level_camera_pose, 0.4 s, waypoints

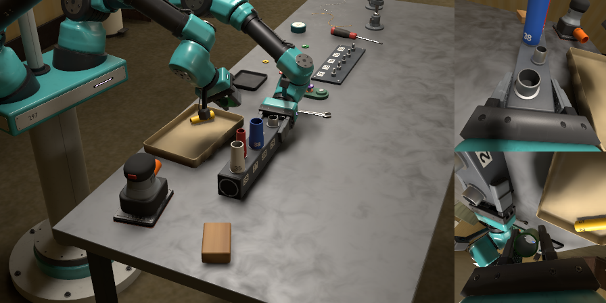R -5 771 1455, 56 76 33, -83 50 24, 30. L 95 830 1384, -40 29 -87, -91 0 42, 60. Camera 872, -1 54 84, 100 2 0
R499693614556576533417550524030 L524708596460529413409500542060

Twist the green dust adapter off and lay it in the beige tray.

R493700617562571533438518576000 L524709596460529413409500542050
